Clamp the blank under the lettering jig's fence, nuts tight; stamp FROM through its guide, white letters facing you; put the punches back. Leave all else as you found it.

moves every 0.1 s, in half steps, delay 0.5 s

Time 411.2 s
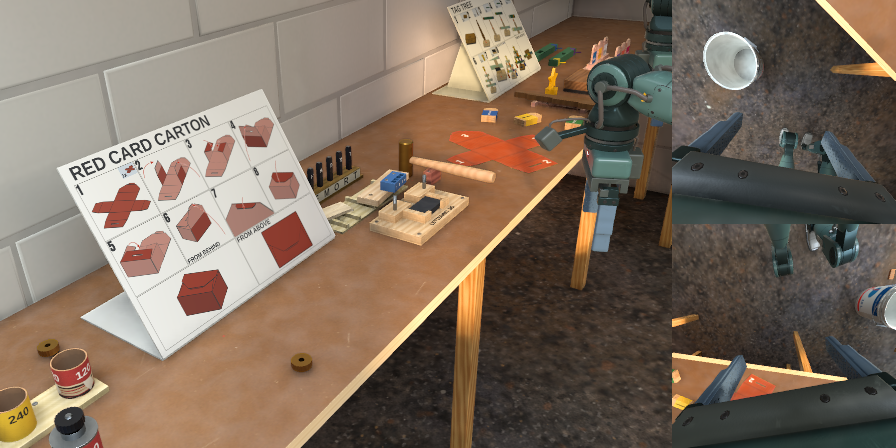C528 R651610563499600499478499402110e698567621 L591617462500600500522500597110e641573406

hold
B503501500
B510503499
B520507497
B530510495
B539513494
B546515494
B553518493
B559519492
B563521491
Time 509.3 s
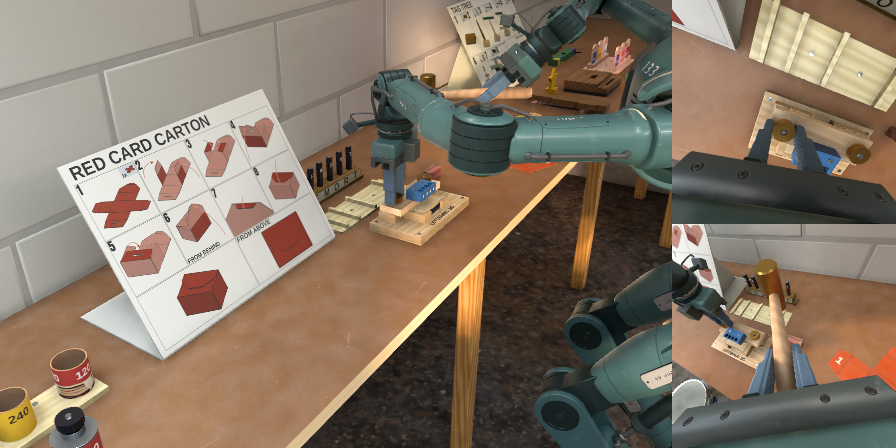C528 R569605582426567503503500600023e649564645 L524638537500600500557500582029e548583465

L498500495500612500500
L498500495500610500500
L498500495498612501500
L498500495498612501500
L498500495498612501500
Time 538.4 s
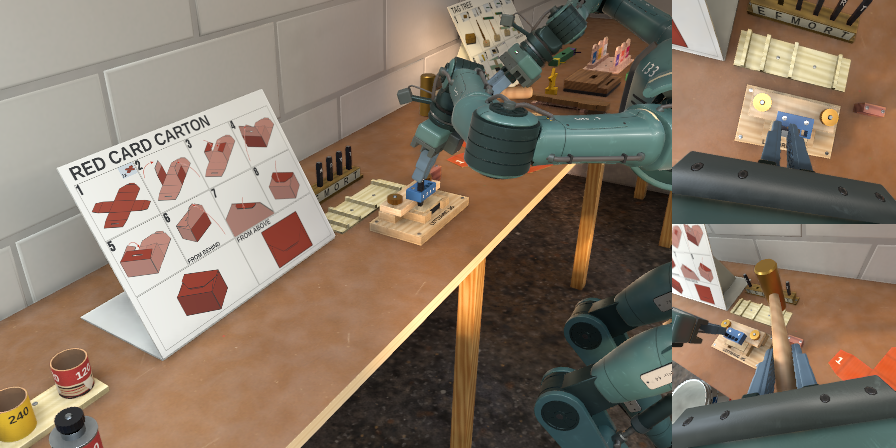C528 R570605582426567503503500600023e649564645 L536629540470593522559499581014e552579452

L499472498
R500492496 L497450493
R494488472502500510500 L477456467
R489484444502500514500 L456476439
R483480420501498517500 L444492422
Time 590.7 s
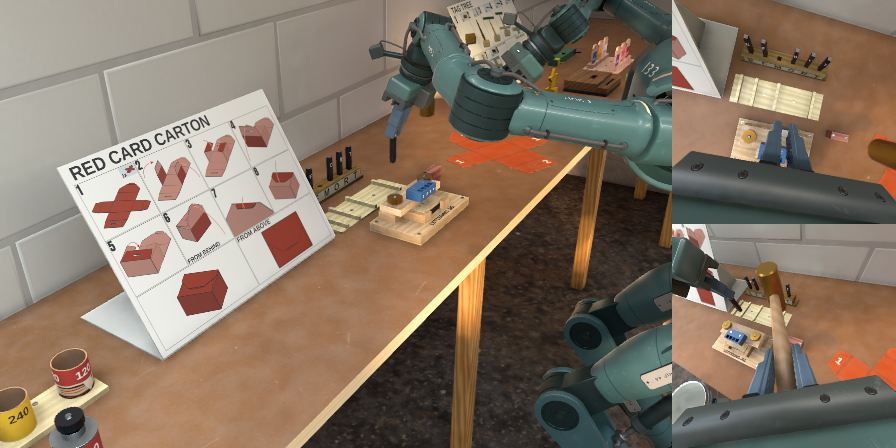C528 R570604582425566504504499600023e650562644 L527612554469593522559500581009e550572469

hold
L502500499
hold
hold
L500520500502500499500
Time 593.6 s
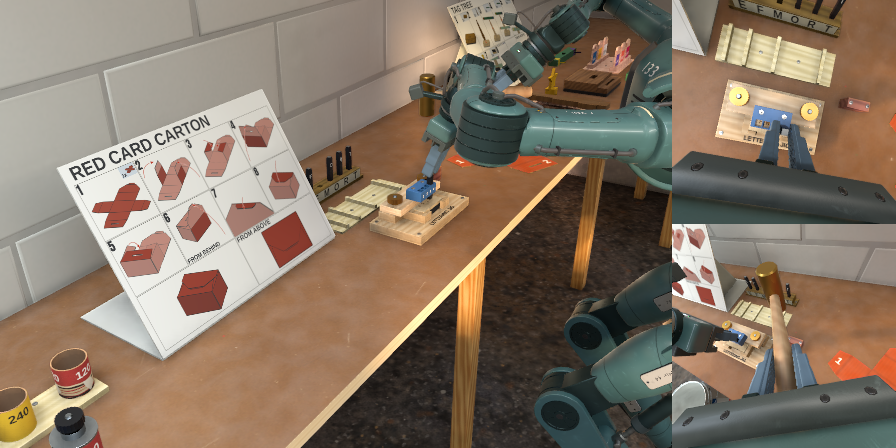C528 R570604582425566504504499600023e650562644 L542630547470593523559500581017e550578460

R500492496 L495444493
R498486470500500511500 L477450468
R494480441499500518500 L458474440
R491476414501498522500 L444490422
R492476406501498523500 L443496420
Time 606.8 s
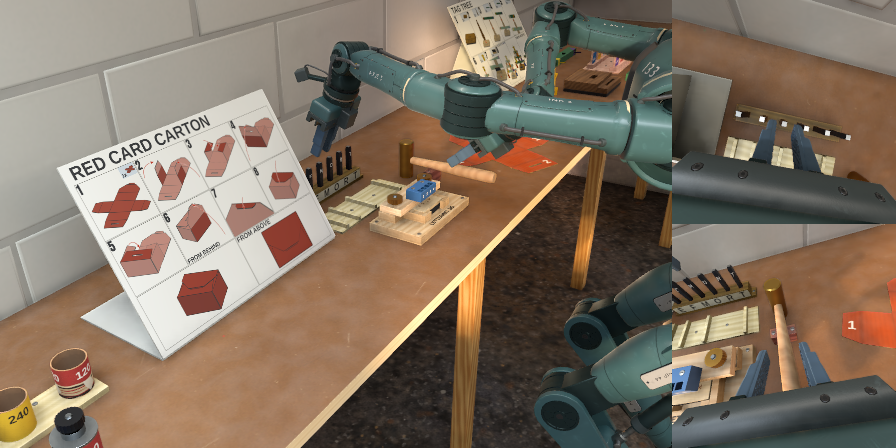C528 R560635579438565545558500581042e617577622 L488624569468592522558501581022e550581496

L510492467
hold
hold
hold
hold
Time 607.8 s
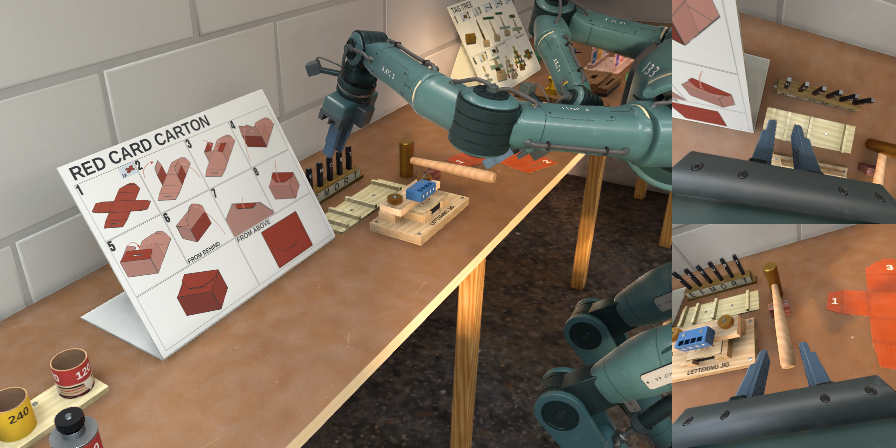C528 R575633568439565545559500581042e613572614 L495616544469592523558500581022e549577466

hold
hold
hold
hold
hold
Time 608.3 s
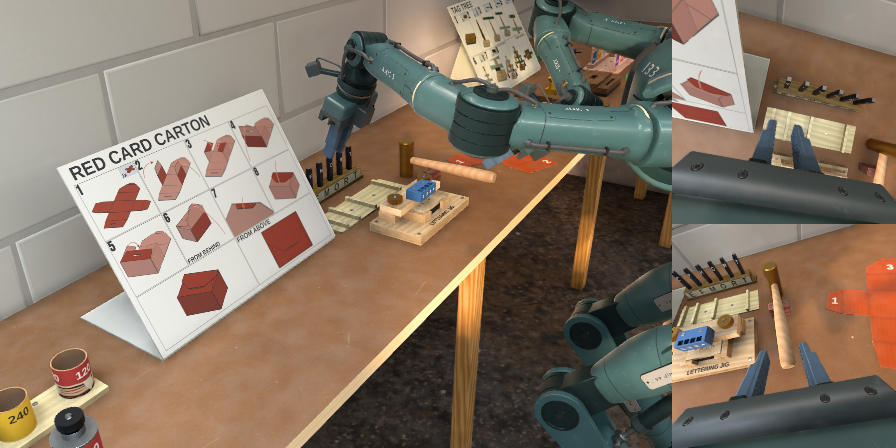C528 R575633568439565545559500581042e613572613 L495616544469592523558500581022e549577466

hold
hold
hold
hold
hold
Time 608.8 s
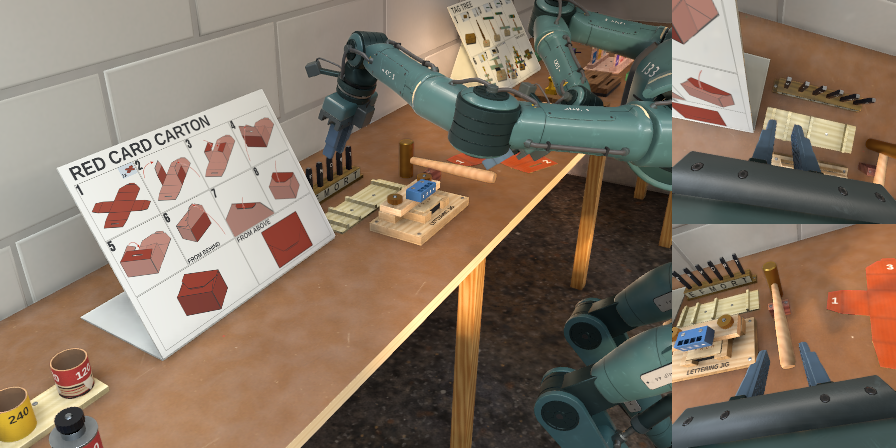C528 R575633568439565545559500581042e613572613 L495616544469592523558500581022e549577466

done
